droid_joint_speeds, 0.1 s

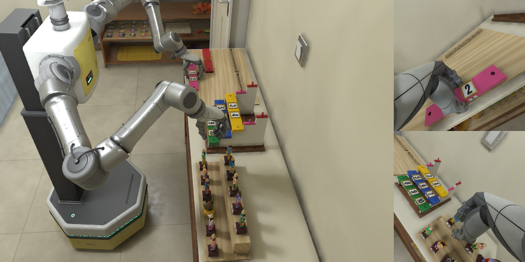R joints 43 70 -22 117 75 -78 22, 630 -337 235, 0 0 -100, 90 44 0, 28, tips 15 29 134, 25 73 135, 7 73 135, -11 74 131. L joints 69 82 -107 131 17 -54 105, 543 327 24, 1 0 -100, -99 -11 -1, 43, tips 13 -19 135, 25 -76 136, 6 -79 135, -11 -79 132. Torso joints 669. Base. Camera 605 -1189 1045, -2 73 -68, 100 4 1

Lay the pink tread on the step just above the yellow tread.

[0.00, 0.00, 0.00, 0.00, 0.00, 0.00, 0.00, 0.73, 0.000, 0.000, 0.000, 0.000, 0.000, 0.000, 0.000, 0.000, 0.000, 0.000, 0.000, 0.000, 0.00, 0.00, 0.00, 0.00, 0.00, 0.00, 0.00, 0.76, -0.003, -0.043, -0.005, -0.003, 0.030, -0.003, 0.000, 0.011, 0.000, -0.001, 0.024, -0.010, 0.000, 0.000, 0.000, 0.00]
